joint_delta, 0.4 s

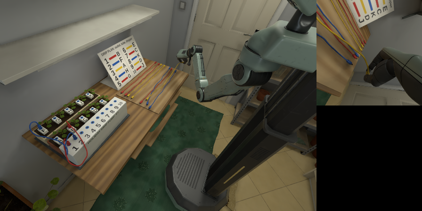R joints 52 29 97 8 -76 -55, 524 -545 919, -3 -56 -83, 99 -11 4, 1, tips 20 41 149, 22 69 150, 8 54 77, -14 52 69. Torso joints 570. Base. Camera 192 675 1613, 27 -64 -72, -88 -47 9

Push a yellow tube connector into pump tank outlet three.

R491594534561289656499t501514496i502487495m500500499r500500499
